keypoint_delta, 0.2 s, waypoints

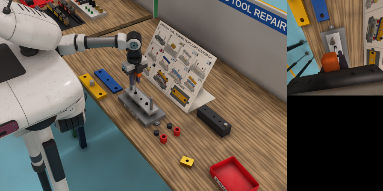R -47 1000 1239, 0 100 2, 82 -1 58, 21. Base. Camera 1140, 0 66 75, 100 1 0

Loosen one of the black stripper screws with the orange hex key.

R501502500523500506473500495 B500500500
